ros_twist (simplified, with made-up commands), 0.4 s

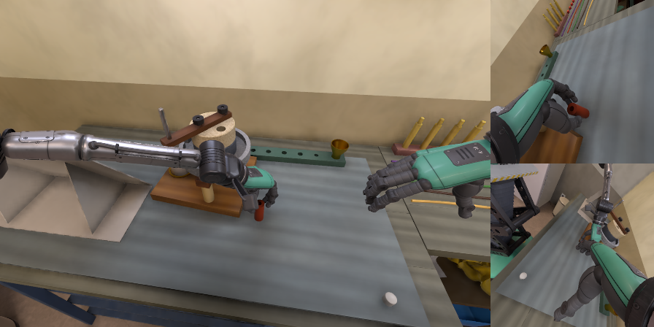R 383 -244 216, 0 0 -100, -1 100 0, 96, tips 15 -27 114, 21 120 115, 4 120 116, -13 121 113, -28 117 92. L 471 28 66, 0 0 -100, -65 76 0, 30, tips 15 -24 124, 24 -69 126, 6 -70 126, -10 -40 66, -22 -39 60. Base. Head 8 38. Camera 124 12 538, 72 11 -68, 14 -99 -1

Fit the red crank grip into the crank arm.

right_twist: {linear: {x: 0.000, y: 0.000, z: 0.000}, angular: {x: 0.00, y: 0.00, z: 0.00}}
right_gripper: {position: 0.096}
right_thumb: {thumb_x: 0.000, thumb_y: 0.000, thumb_z: 0.000}
right_index: {index_x: 0.000, index_y: 0.000, index_z: 0.000}
right_middle: {middle_x: 0.000, middle_y: 0.000, middle_z: 0.000}
right_ring: {ring_x: 0.000, ring_y: 0.000, ring_z: 0.000}
right_little: {little_x: 0.000, little_y: 0.000, little_z: 0.000}
left_twist: {linear: {x: -0.001, y: -0.001, z: -0.003}, angular: {x: 0.00, y: -0.01, z: -0.02}}
left_gripper: {position: 0.016}
left_thumb: {thumb_x: 0.001, thumb_y: -0.012, thumb_z: 0.000}
left_index: {index_x: 0.000, index_y: 0.020, index_z: 0.000}
left_middle: {middle_x: 0.000, middle_y: 0.019, middle_z: 0.001}
left_ring: {ring_x: 0.000, ring_y: 0.000, ring_z: 0.000}
left_little: {little_x: 0.000, little_y: 0.000, little_z: 0.000}
cmd_vel: {linear: {x: 0.000, y: 0.000}, angular: {z: 0.000}}
head: {pan: 0.00, tilt: 0.00}
